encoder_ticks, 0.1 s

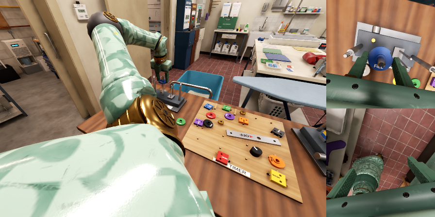R joints 115 60 -95 114 -118 116 -164, 445 -281 175, 0 0 -100, 0 -100 0, 110. L joints 51 125 -73 78 -80 72 -15, 175 768 153, 11 16 -98, 79 -62 -1, 51. Torso joints 288. Base. Head 83 38. Camera 97 85 476, 9 78 -62, 99 -12 0
3357,2730,968,3348,703,3372,176,110,2626,3472,1215,2940,1140,2871,1874,51,288,0,0,2048,2995,2485

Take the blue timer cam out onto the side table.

3357,2731,969,3349,704,3372,176,110,2514,3435,1306,2812,1146,3048,1754,47,288,0,0,2048,2994,2485
